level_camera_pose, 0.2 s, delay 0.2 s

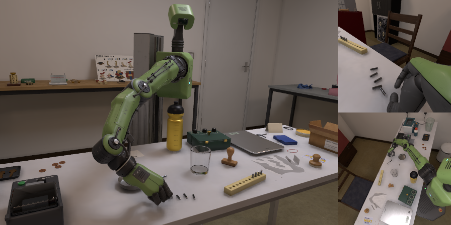R -13 436 694, 29 87 39, 82 -1 -57, 4, tips 18 33 106, 18 61 108, 6 44 74, -10 41 66. Base. Camera 1196, 1 24 97, 100 -4 0
R497609423529587539582499443004t500500500i500500500m500500500r500500500 B500500500

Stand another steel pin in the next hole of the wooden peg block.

R498610425529586542583499445004
